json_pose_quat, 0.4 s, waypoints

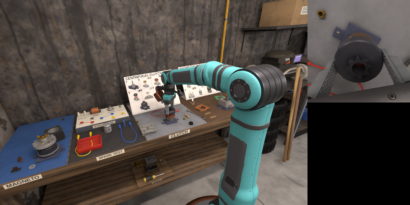R 598 120 90, 0 0 -100, -78 62 0, 74. Base. Camera -311 360 583, 90 -13 -42, -18 -98 -6
{"arm": {"position": [0.598, 0.120, 0.090], "rotation": [0.001, -0.435, 0.900, 0.000], "gripper": 0.074}, "base": [0.000, 0.000, 0.000]}

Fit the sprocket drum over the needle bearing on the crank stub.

{"arm": {"position": [0.598, 0.120, 0.056], "rotation": [0.002, -0.435, 0.900, 0.000], "gripper": 0.069}}
